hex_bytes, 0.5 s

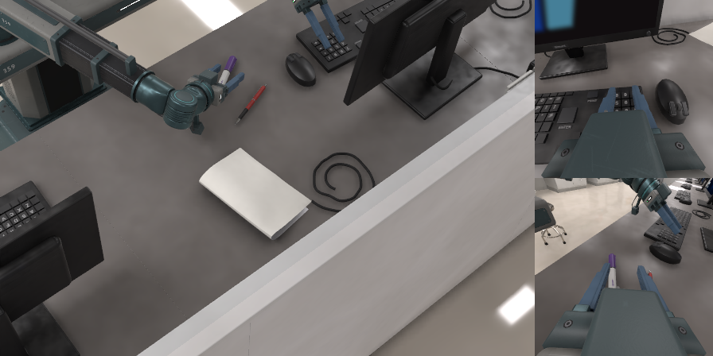R -27 1569 1282, 41 45 80, 90 -6 -43, 50. L 225 1575 1398, 49 47 -73, -83 -1 -56, 30. Camera 1630, 3 84 53, 100 -4 0

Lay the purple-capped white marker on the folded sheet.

7EA74D83F9667BE7FD5F5800800800800800800A02
